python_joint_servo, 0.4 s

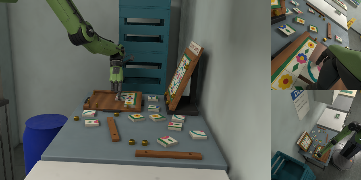R joints 26 18 47 -101 154, 420 -383 877, 11 -2 -99, -96 -27 -10, 41, tips 15 8 124, 15 85 125, 7 43 74, -10 40 66. Torso joints 922. Base. Camera -840 -835 1283, 92 27 -27, 29 -96 3
arm.servo_j([0.446, 0.307, 0.822, -1.762, 2.679])
arm.gripper.move(0.041)
arm.move_thumb(0.015, 0.008, 0.124)
arm.move_index(0.015, 0.085, 0.125)
arm.move_middle(0.007, 0.043, 0.074)
arm.move_ring(-0.010, 0.040, 0.066)
torso.move(0.922)
base.move(0.000, 0.000, 0.000)

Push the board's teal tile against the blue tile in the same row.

arm.servo_j([0.508, 0.300, 0.722, -1.727, 2.665])
arm.move_thumb(0.015, 0.009, 0.124)
arm.move_index(0.014, 0.085, 0.125)
arm.move_middle(0.007, 0.043, 0.073)
